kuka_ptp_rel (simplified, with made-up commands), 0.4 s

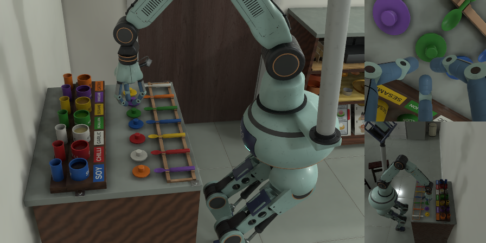R joints 12 22 107 3 41 -112, 440 -97 58, 1 0 -100, -13 99 0, 17, tips 0 -18 144, 14 8 144, -14 8 144. Torso joints 224. Base. Camera 508 1052 776, -18 -80 -57, -98 19 4

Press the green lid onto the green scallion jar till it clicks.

PTP_REL {A1 0.13, A2 -0.17, A3 2.38, A4 0.19, A5 -2.10, A6 0.94}
GRIP(29.9)
SET_thumb({thumb_x 0.0, thumb_y -3.5, thumb_z 1.6})
SET_index({index_x 5.1, index_y 3.8, index_z 2.1})
SET_middle({middle_x -4.9, middle_y 2.9, middle_z 2.0})
